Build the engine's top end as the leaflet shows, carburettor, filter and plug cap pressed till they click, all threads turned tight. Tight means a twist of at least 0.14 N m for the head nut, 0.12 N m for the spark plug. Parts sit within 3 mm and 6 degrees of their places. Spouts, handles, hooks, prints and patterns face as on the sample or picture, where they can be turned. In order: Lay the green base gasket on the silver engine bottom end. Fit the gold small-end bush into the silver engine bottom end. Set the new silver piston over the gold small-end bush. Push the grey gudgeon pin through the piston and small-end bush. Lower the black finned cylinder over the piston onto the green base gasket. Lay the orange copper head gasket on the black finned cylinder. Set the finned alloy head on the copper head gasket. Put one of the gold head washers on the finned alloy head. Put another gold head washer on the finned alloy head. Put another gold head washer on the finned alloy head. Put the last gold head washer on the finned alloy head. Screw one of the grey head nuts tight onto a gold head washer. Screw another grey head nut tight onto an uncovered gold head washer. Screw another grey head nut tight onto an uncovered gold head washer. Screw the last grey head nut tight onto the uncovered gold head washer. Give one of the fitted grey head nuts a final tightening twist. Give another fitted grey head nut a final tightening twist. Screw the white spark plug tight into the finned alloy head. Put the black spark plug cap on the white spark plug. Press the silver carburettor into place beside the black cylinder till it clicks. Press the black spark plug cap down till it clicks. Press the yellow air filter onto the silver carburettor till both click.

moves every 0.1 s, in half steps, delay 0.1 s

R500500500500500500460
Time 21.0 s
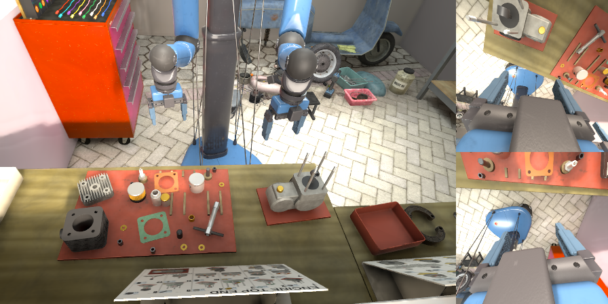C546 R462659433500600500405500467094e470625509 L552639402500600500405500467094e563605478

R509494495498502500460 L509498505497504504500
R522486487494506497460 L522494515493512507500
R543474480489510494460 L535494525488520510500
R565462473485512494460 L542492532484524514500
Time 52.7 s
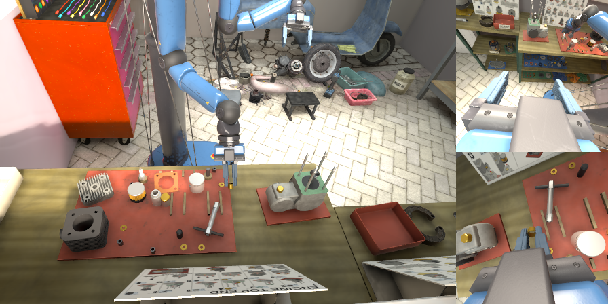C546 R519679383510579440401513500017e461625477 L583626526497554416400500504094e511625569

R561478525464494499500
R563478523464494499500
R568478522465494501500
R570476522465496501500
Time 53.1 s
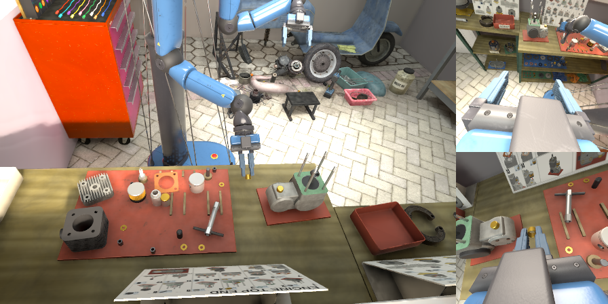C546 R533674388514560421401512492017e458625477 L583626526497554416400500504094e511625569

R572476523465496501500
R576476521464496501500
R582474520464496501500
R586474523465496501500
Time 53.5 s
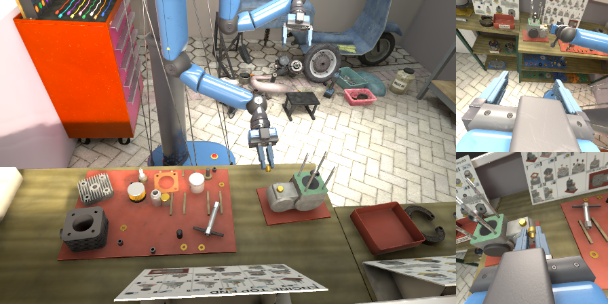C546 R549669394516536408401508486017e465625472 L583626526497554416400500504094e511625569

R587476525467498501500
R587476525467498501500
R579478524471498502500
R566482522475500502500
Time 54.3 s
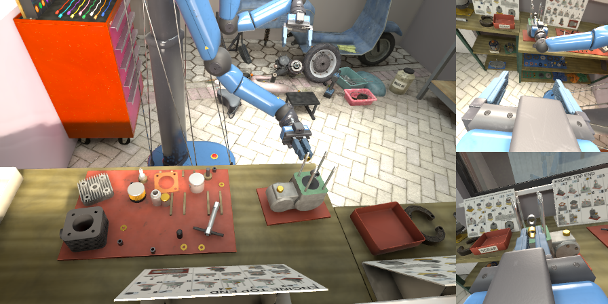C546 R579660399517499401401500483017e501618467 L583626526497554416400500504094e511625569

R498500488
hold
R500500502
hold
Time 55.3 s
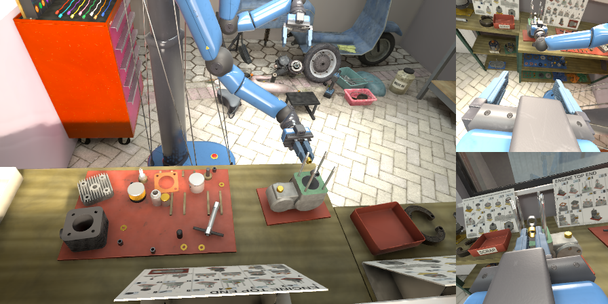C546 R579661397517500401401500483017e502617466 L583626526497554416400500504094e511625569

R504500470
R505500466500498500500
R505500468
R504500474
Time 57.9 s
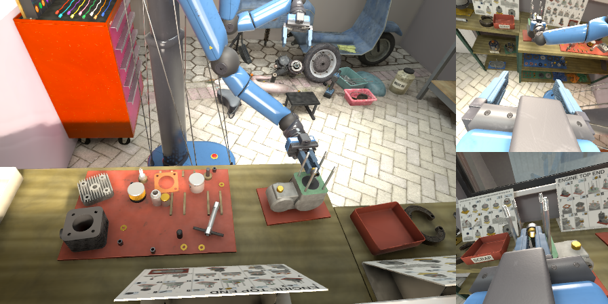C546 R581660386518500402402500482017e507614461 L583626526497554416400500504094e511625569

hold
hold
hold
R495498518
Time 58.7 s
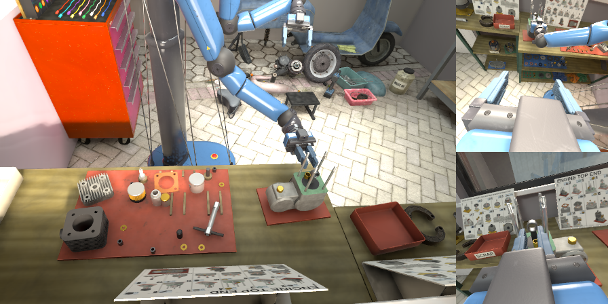C546 R580660392518501402402500482024e503617464 L583626526497554416400500504094e511625569

R496500512532496545500
R499502506539490552500
R499500504539486554519
R501498506539482554500
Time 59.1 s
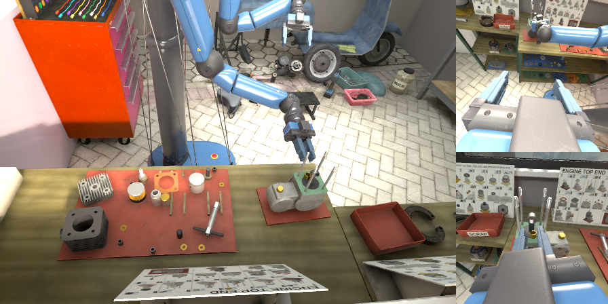C546 R579660396517527405406475476024e493621467 L583626526497554416400500504094e511625569

R499498506539478552500
R499496506539474548500
R499496508540470546500
R499496510540466544500
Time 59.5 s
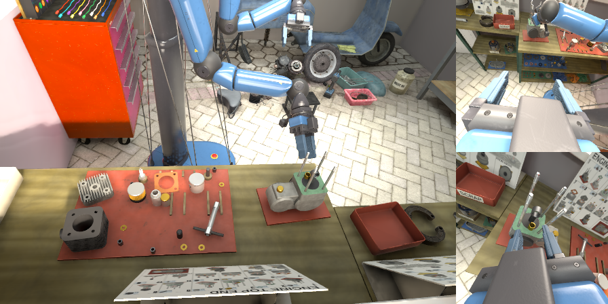C546 R578659398515560421427453451043e493621465 L583626526497554416400500504094e511625569

R499496510543464541500
R499494508543462537500
R499494510541460534500
R499494510542456530500
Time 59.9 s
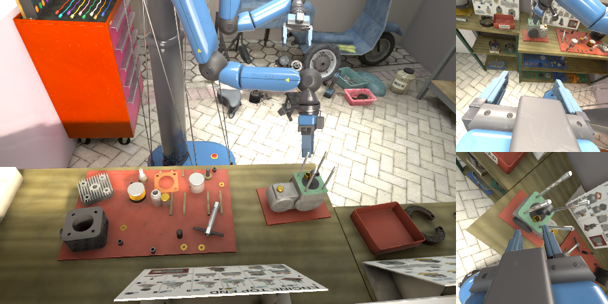C546 R578658400510585448460456420043e498618459 L583626526497554416400500504094e511625569

R499494510545454525500
R497494508545454521500
R497492504544456517500
R502490488533466511500
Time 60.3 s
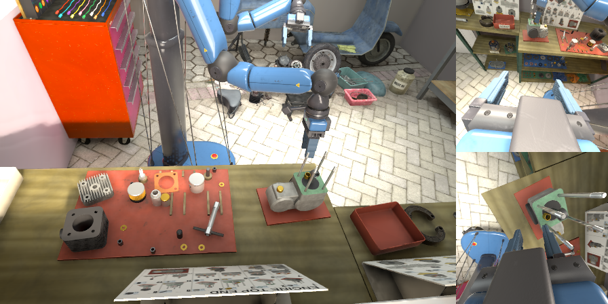C546 R578657402504598482499482402043e506613450 L583626526497554416400500504094e511625569

R504488470520478505500
R507492452510490501500
R511496441
R511500441
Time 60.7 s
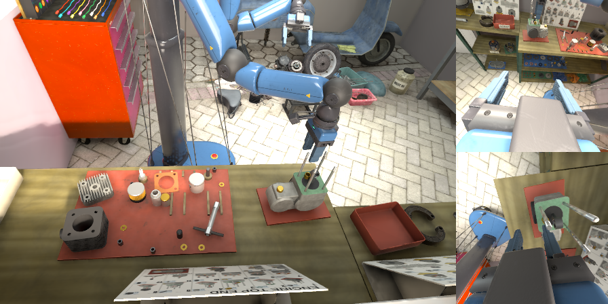C546 R579655396500600500518500402043e513605440 L583626526497554416400500504094e511625569

R507502449
R505510464
R503522480
R501528492
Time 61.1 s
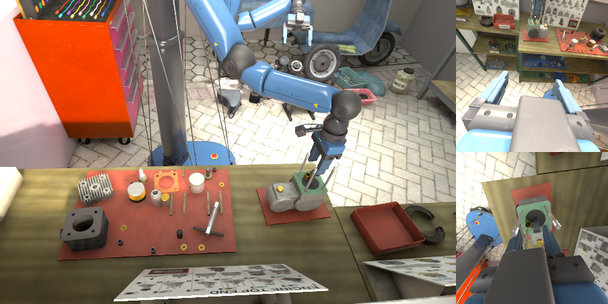C546 R581656385500600501517501402043e517598433 L583626526497554416400500504094e511625569

R500528498
R500524500
R500518498
R500508498
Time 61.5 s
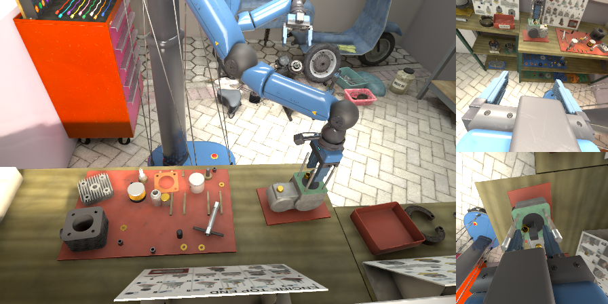C546 R581662384500600500517500402043e518597432 L583626526497554416400500504094e511625569

R500500500500500500460
R500498500500500500460
R500500500500500500460
R500500500500500500464
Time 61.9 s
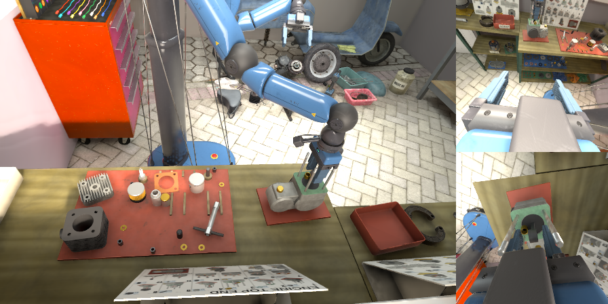C546 R581663383500600500517500402036e518597432 L583626526497554416400500504094e511625569

hold
hold
hold
R500498502
R500498500
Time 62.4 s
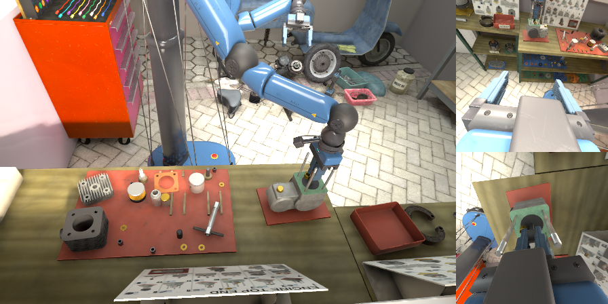C546 R581663383500600500518500402016e518597431 L583626526497554416400500504094e511625569

hold
hold
R500498500
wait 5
R500496500
hold
hold
R500496500500502500510
R500496500500502500509
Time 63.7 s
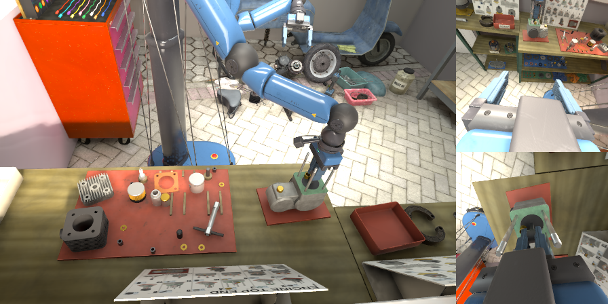C546 R581663383500600500518500402016e518597431 L583626526497554416400500504094e511625569

hold
hold
R500492502
R500478500
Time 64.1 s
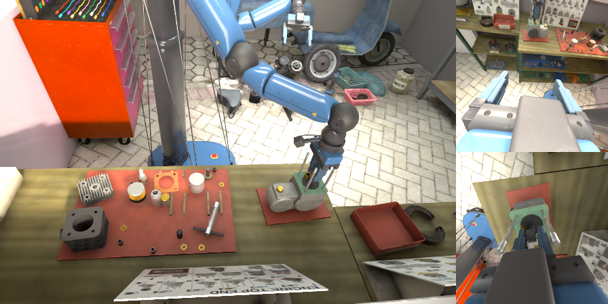C546 R581663383500600500517500401025e518597431 L583626526497554416400500504094e511625569

R497466504
R496462512
R496470530
R491486551
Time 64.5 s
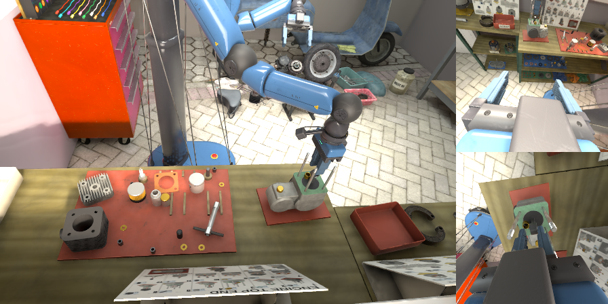C546 R581655385501600500517500401025e517598432 L583626526497554416400500504094e511625569

R486498567
R488502571
R492504553492508499500
R496510528478526497500
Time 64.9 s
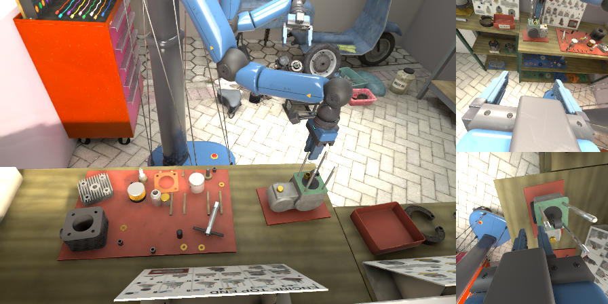C546 R579655399501600499516499401025e512606441 L583626526497554416400500504094e511625569

R497514506465540493500
R499514494457546488500
R501514492456548482500
R501514490455548477500
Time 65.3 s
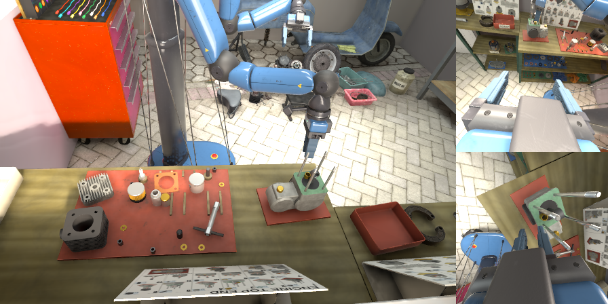C546 R578658400503596471484472405025e506613451 L583626526497554416400500504094e511625569

R499514490455546473500
R499512490456544469500
R501512490457542465500
R501510490457540461500
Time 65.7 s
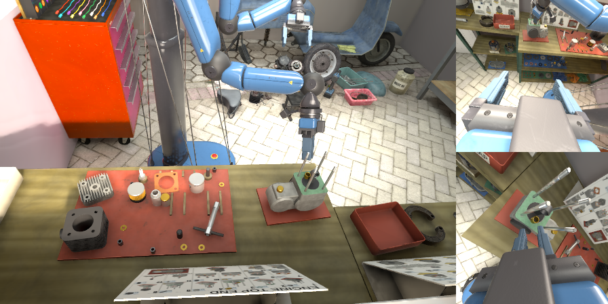C546 R578661397507579439446451432025e500618459 L583626526497554416400500504094e511625569

R499510492458536457500
R499510494458532454500
R501508494457528451500
R501508494457524449500
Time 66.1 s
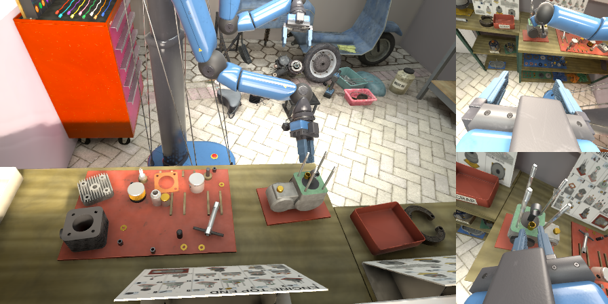C546 R578663396509552415416458466025e497620464 L583626526497554416400500504094e511625569

R501506496459520448500
R501504496461514450500
R498504498468510457500
R500502500477504466500
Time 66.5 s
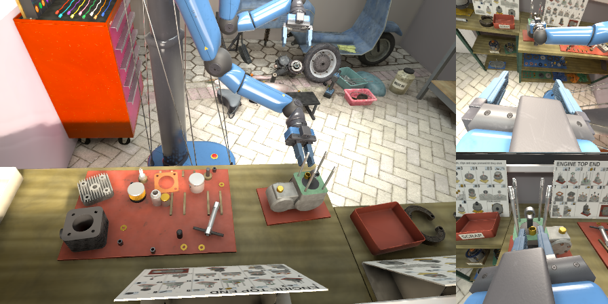C546 R579665395510519402402485487025e501618465 L583626526497554416400500504094e511625569

R500500500487502480500
R498500500495502491500
hold
R498500500500500500500
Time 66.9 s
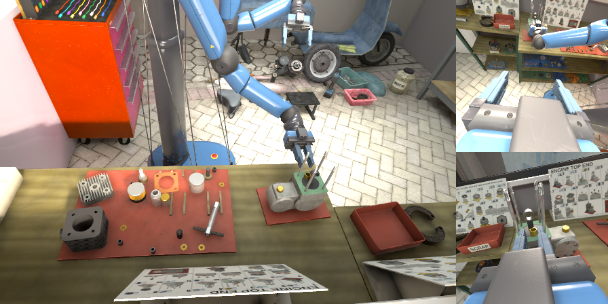C546 R579665395510509401401497489025e507615465 L583626526497554416400500504094e511625569

hold
hold
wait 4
R500502500
hold
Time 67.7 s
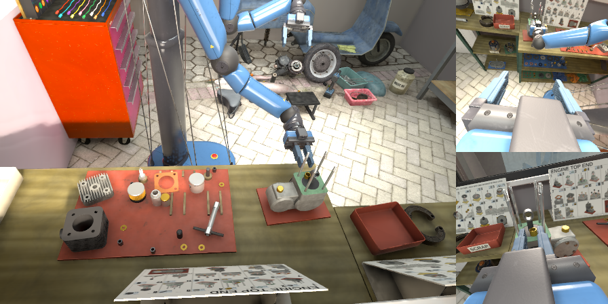C546 R578665395511509401401497489025e507615465 L583626526497554416400500504094e511625569

hold
hold
R501500490
R503502480
R503502478
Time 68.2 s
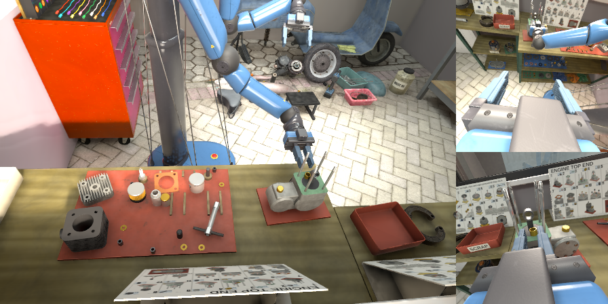C546 R579666394511509401401497489025e508615464 L583626526497554416400500504094e511625569

R503502480
R501502480
R501500482
R502500484
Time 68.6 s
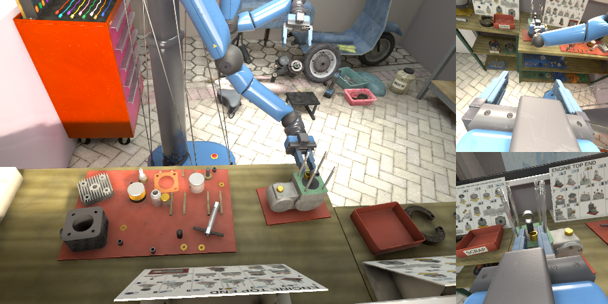C546 R579666389510509401401497489025e511613462 L583626526497554416400500504094e511625569

R502502484
hold
hold
hold
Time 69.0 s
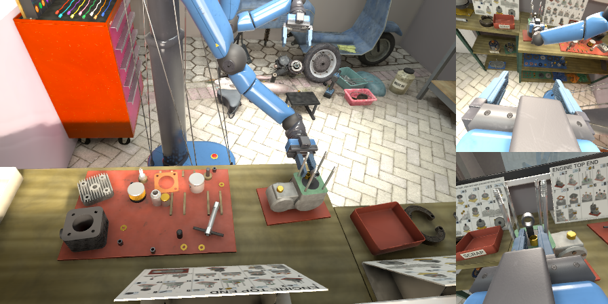C546 R580666386511509401401497489025e513611460 L583626526497554416400500504094e511625569

R498500500500500500475
hold
hold
hold
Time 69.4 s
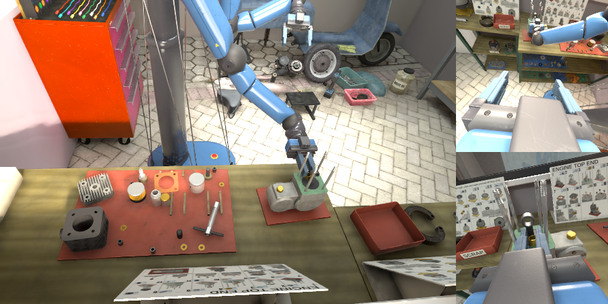C546 R580666386511509401401497489018e513611460 L583626526497554416400500504094e511625569

hold
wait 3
R501492504
R500484512
R496484526
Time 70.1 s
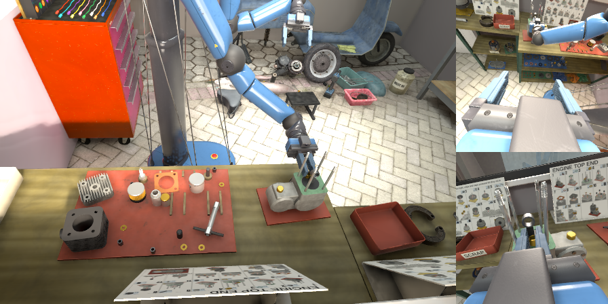C546 R580665387511510401401497489017e512612460 L583626526497554416400500504094e511625569

R495488536
R497488538501500506500
R495488532504498515500
R497496520513494536500
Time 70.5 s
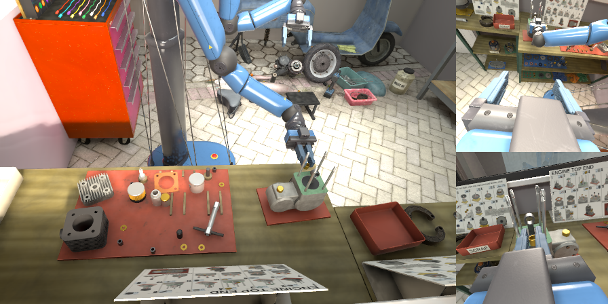C546 R579663394510511401401494489017e506616464 L583626526497554416400500504094e511625569

R499502508520490557500
R499502504522486568500
R500502502524480568500
R499504504525476566500
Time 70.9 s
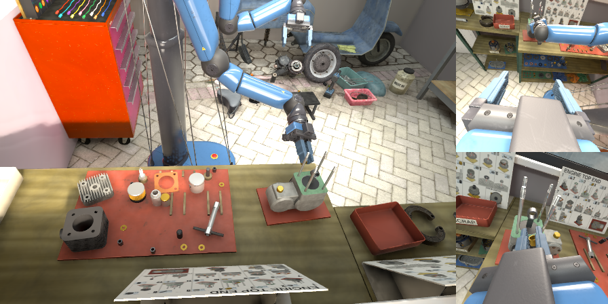C546 R579663396510530405414455476017e499619466 L583626526497554416400500504094e511625569

R499504504525472566500
R499502504525468566500
R499500504525466562500
R497502504524462560500
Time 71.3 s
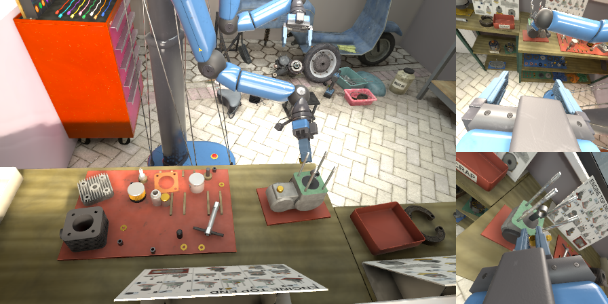C546 R578663397509553416453428449017e496620465 L583626526497554416400500504094e511625569

R499502504524458558500
R499500506526456554500
R499498506527452552500
R499498504525448548500
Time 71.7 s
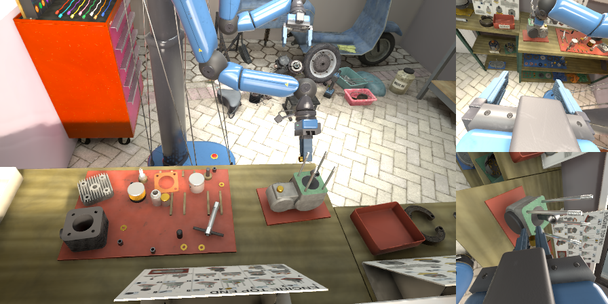C546 R578664398508572431505431428017e497619463 L583626526497554416400500504094e511625569

R497500506526446546500
R497500508526444542500
R499498506527442538500
R499498506527440536500
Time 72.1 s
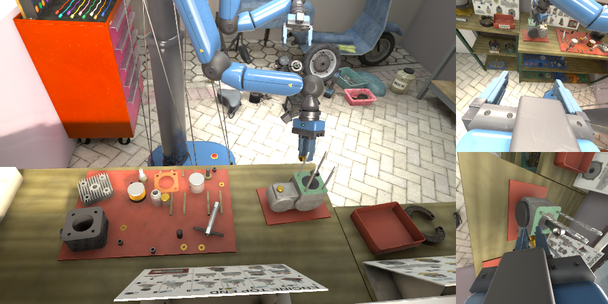C546 R578664400506587450556456430017e500618459 L583626526497554416400500504094e511625569

R499498506530438533500
R499498506529436526500
R499498506529434522500
R499498506529432520500
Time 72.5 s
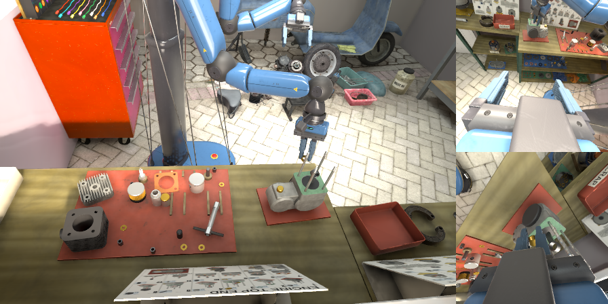C546 R578664401503596473591486460017e504615453 L583626526497554416400500504094e511625569

R499496506528434516500
R499496506527436510500
R500496500525442506500
R500496484516466504500
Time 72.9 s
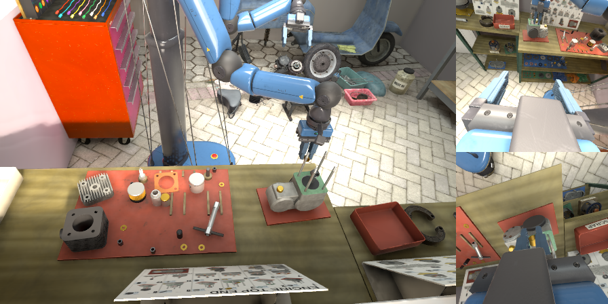C546 R578663402501600495600500508017e508611447 L583626526497554416400500504094e511625569

R504496470
R505496468
R504498474
R502498486
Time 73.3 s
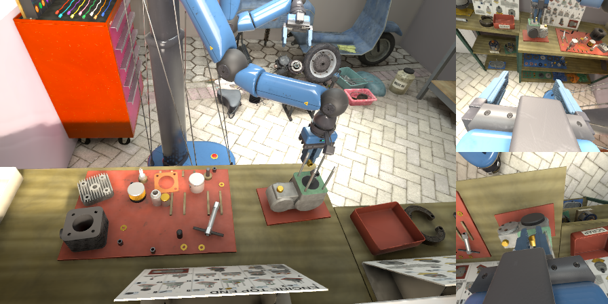C546 R579662396500600500599500517017e512606441 L583626526497554416400500504094e511625569

R501500496500500500500
hold
hold
hold
hold
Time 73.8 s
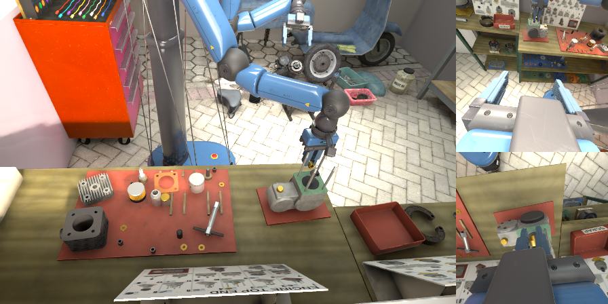C546 R579662395500600500599500517017e513605440 L583626526497554416400500504094e511625569

hold
R501498492
R502498484
R503498480
R503500482
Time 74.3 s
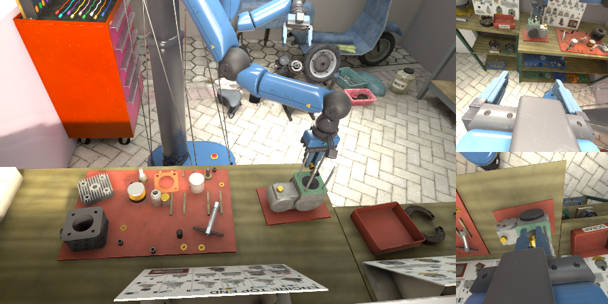C546 R579662393500600500599500517017e514604439 L583626526497554416400500504094e511625569

R502500484
R502498488
R501500490
R501500490
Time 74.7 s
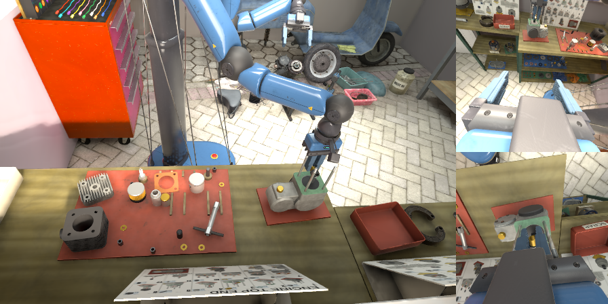C546 R580662390500600500599500517017e515602437 L583626526497554416400500504094e511625569

R502500486
R502500484
hold
hold
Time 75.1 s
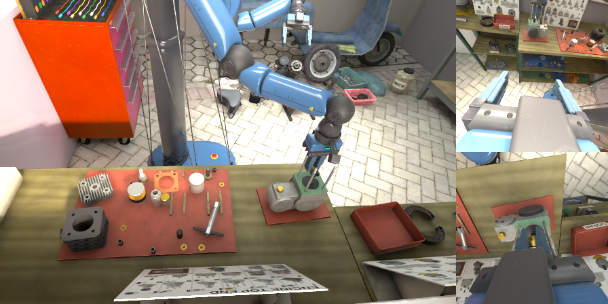C546 R580662390499600501598501517017e516601435 L582626527497554416400500504094e511625569

hold
R501500490
R501500496
R500500500
R499500504
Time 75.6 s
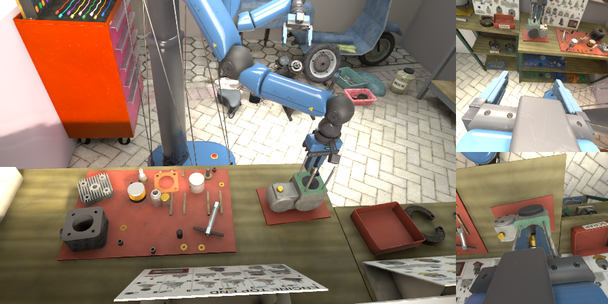C546 R580662390500600501598500517017e515601436 L583626526497554416400500504094e511625569

hold
R497498504
hold
hold
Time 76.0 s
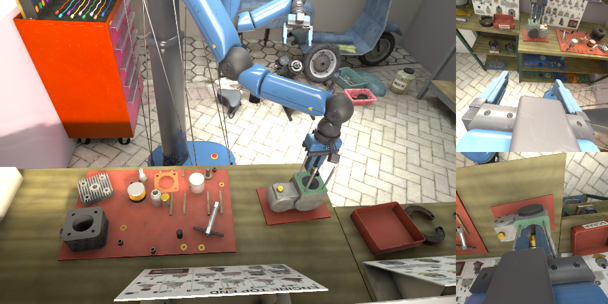C546 R580662390500600500599500517017e515602437 L583626525496554416400500504094e511625569

R498498502
R498500500502500500510
R498500500500500500504
R498498500500500500500
R500486502
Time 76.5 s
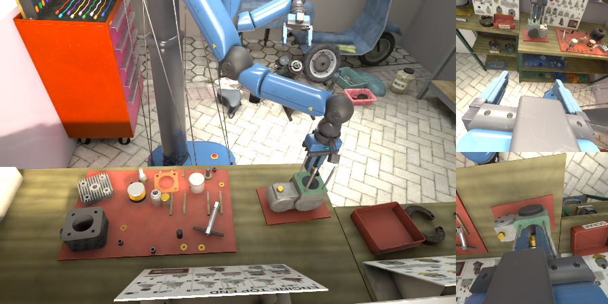C546 R580662390500600500598500517017e515602436 L583626526497554416400500504094e511625569

R500474500
R498466500
R499468496
R502478486
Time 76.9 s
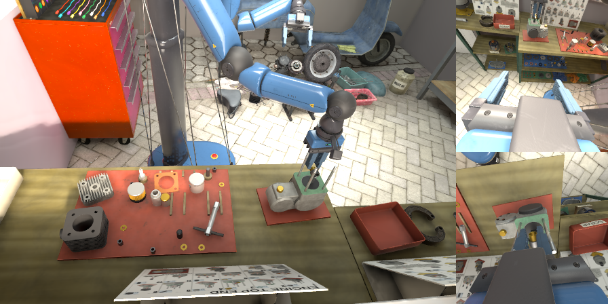C546 R580658390500600500599500517021e515602436 L583626526497554416400500504094e511625569

R506490475
R506498473500502500500
R503500478500508500500
R501498490500528500500
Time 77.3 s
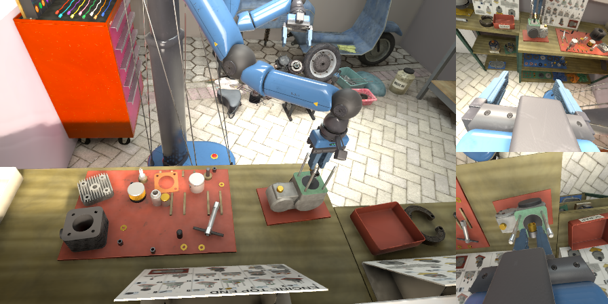C546 R581655385500600500599500517021e517599433 L583626526497554416400500504094e511625569

R500498500500552500500
R500498502500566500500
R500498502500572500500
R500500500500576500500
